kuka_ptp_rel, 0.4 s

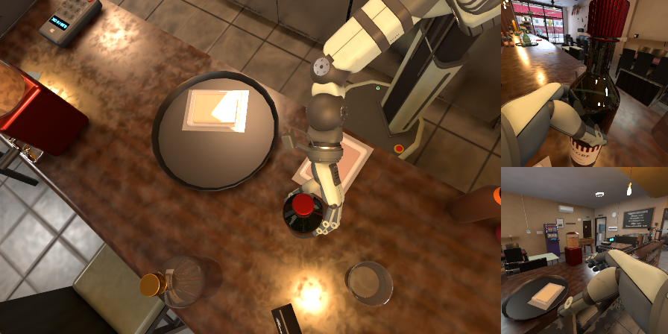R joints 149 45 89 139 65 16 46, 418 -35 313, 41 74 -53, 91 -30 29, 81, tips 13 -10 103, 18 89 104, 3 90 105, -11 90 102. L joints 146 14 -15 92 48 -4 94, 531 577 166, 66 41 -62, 53 -85 1, 67, tips 11 4 105, 17 -76 105, 2 -76 105, -11 -74 102. Torso joints 844. Camera 563 659 767, 9 -32 -94, -98 16 -14

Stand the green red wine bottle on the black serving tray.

R: PTP_REL {A1 -0.15, A2 -0.20, A3 -0.10, A4 -0.19, A5 -0.05, A6 0.15, A7 -0.09}
L: PTP_REL {A1 3.63, A2 -1.37, A3 -0.48, A4 -0.81, A5 0.59, A6 -3.40, A7 -3.21}
L: GRIP(52.8)
